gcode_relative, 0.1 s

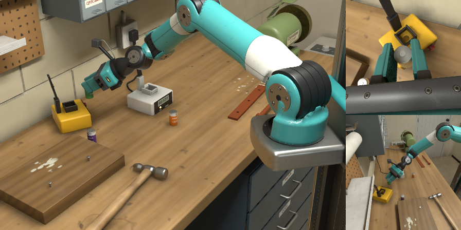R 683 -630 141, 83 -24 -50, -28 -96 0, 24. Camera 638 830 853, -13 -86 -50, -99 16 -2

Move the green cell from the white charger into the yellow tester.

G91 G1 X10.0 Y-3.3 Z-2.2 A0.0 B0.0 C0.0 S0.0
